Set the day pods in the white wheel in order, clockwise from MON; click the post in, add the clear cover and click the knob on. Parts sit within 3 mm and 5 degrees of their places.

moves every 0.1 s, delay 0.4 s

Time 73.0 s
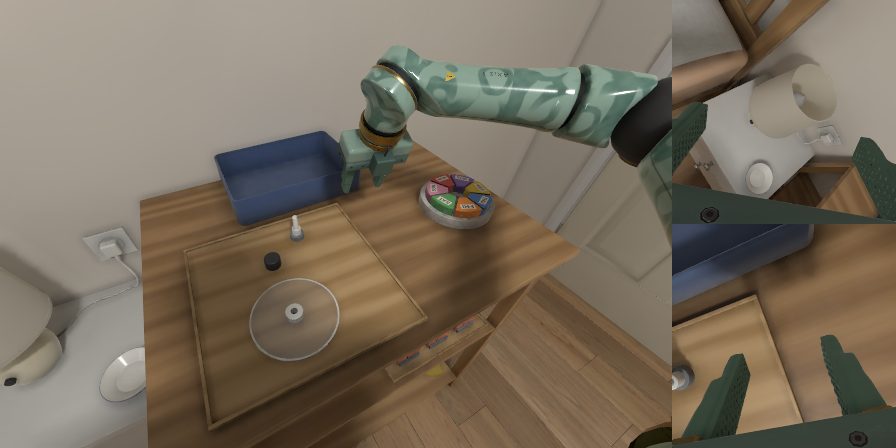C543 R508582365486594532594502535055e586531322 L365515242445566551529458586110e402504145 E475543

R472504488502493501500
R482505492502496500500
R491504496
hold
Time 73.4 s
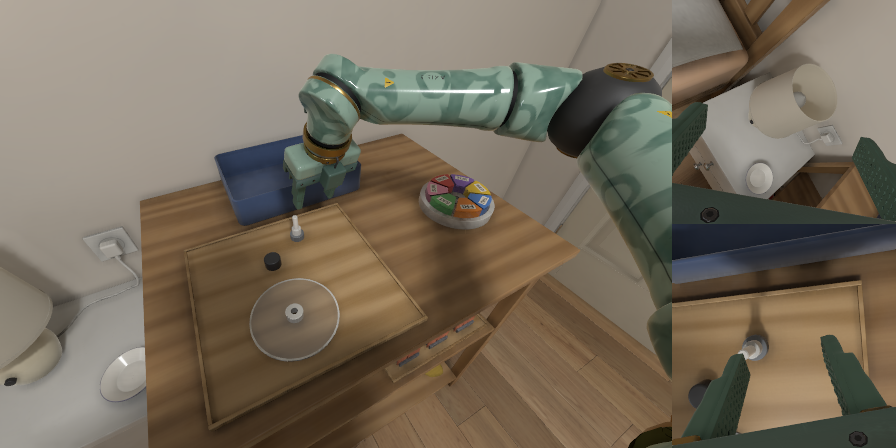C543 R487583356480594528583502555055e570530326 L365516242445566551529458586110e402504145 E475543

hold
R501500500
hold
hold
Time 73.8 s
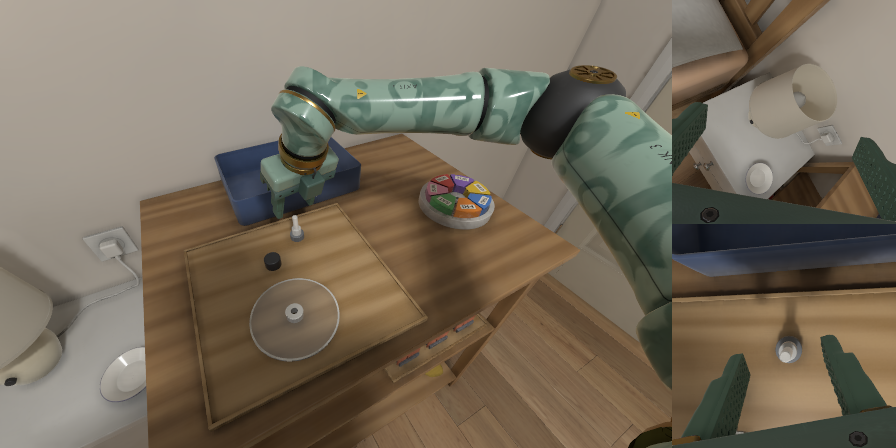C543 R479584353479593528580500560055e563531327 L365516242445566551529458586110e402504145 E475543

R501500500
hold
hold
R499509500502500500469
R498518500
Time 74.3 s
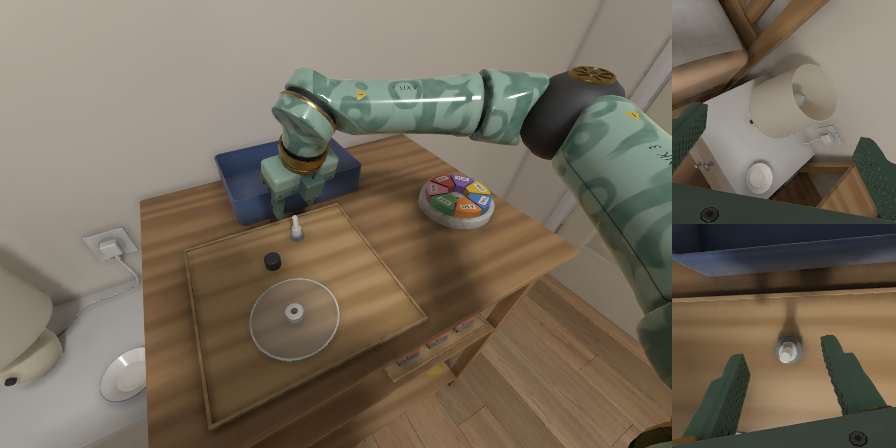C543 R480585353479593528580500560055e563531328 L365515242445566551529458586110e402504145 E475543

R498521499502500500500
R500518499
R500510499
R501504500
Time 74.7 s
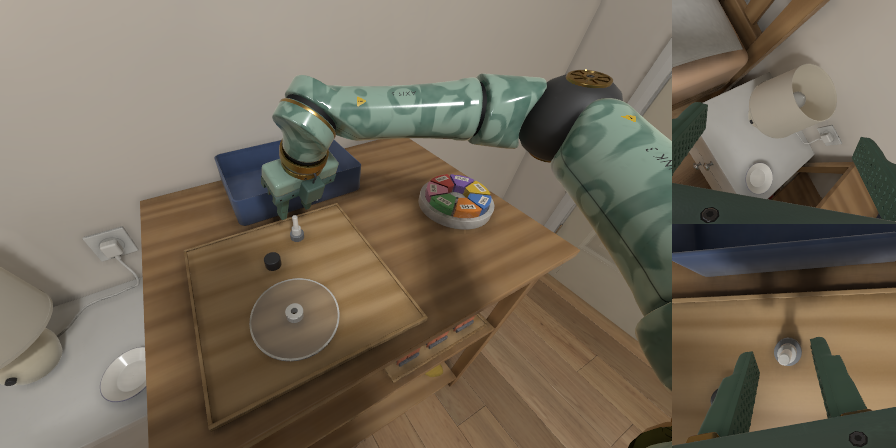C543 R479588353479593530580499560026e563532328 L365515242445566551529458586110e402504145 E475543

hold
hold
hold
hold
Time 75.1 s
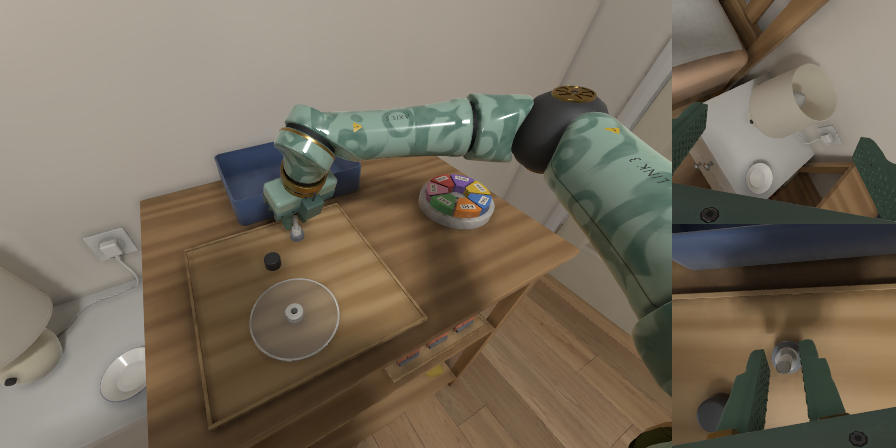C543 R479594353479593531580499560024e563536328 L365515242445566551529458586110e402504145 E475543

hold
R500498500
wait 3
R500500499500500500476
hold
hold
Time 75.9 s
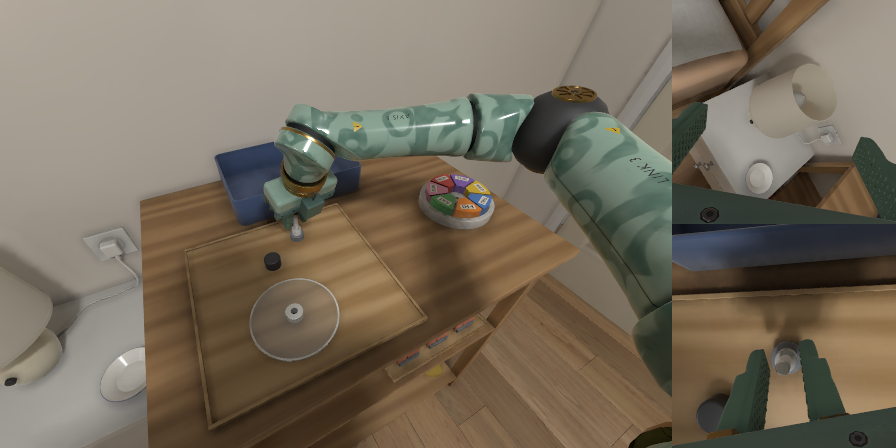C543 R479594353479593531580499560024e563536328 L365515242445566551529458586110e402504145 E475543

hold
R501494500
R501484500
R511475503499503500500
R529473508498506500500
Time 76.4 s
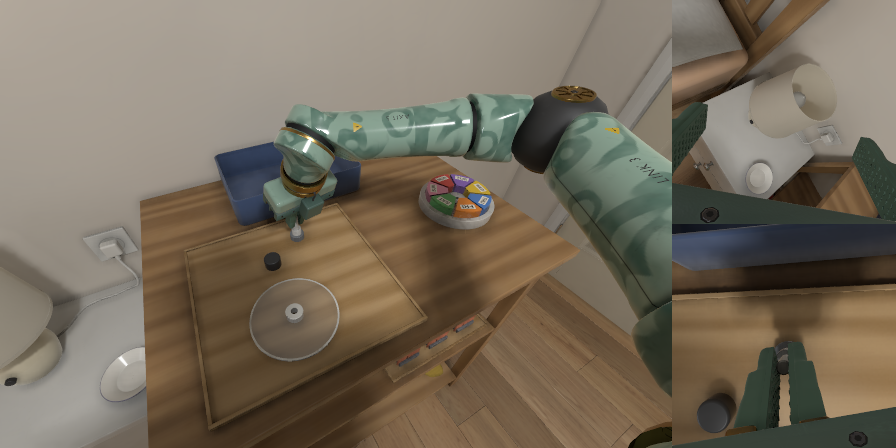C543 R479594353479593531580499560009e563536328 L365515242445566551529458586110e402504145 E475543

R546477513498509500500
R557484517498512499500
R562491519498515499500
R563495519498516499500
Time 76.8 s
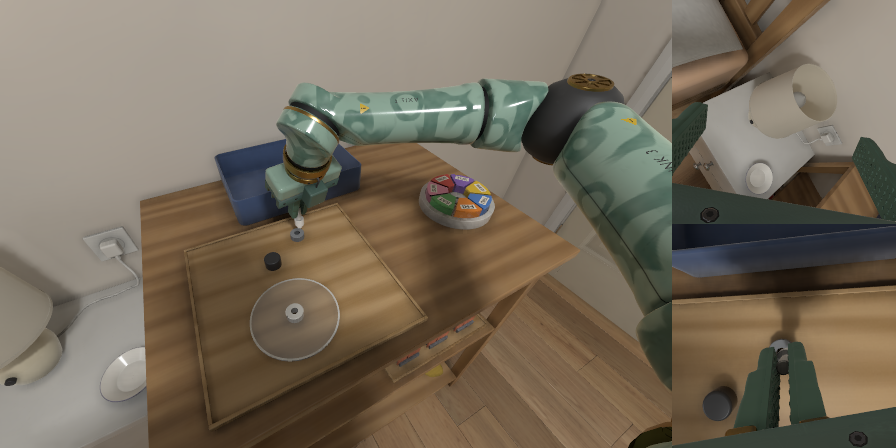C543 R482586354479593531582499557009e565533328 L365516242445566551529458586110e402504145 E475543

R564498519499517499500
R563499519500517500500
R563500519500517500500e535500480
R563500519500517500500
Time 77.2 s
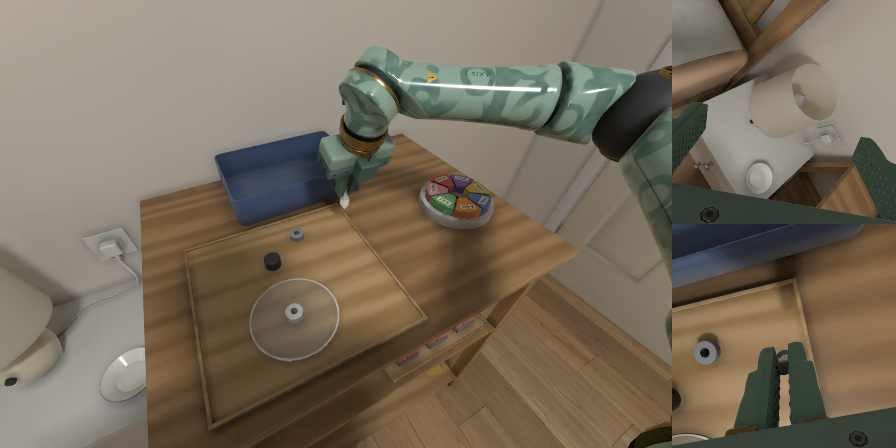C543 R507580362485594531591501541009e582530323 L365516242445566551529458586110e402504145 E475543

R563501519501516499500
R562502519502515498500
R557503517502513498500
R549504514502510498500
